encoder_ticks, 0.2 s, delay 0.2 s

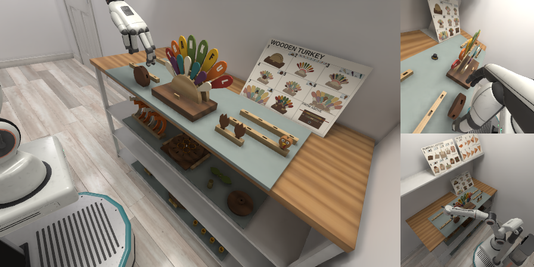R joints -38 20 75 -73 119 78, 581 238 1010, 9 6 -99, 19 -98 -4, 117, tips 21 -3 176, 33 135 178, 9 136 178, -14 57 94, -31 56 85. Torso joints 364. Base. Camera 245 -550 1297, 54 54 -65, 78 -62 12
1619,2275,2906,1216,3396,2938,117,21,-3,176,33,135,178,9,136,178,-14,57,94,-31,56,85,364,0,0,2048

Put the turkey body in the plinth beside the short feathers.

1597,2259,2962,1199,3359,3046,117,21,-3,176,33,135,178,8,136,178,-14,57,94,-30,56,85,364,0,0,2048
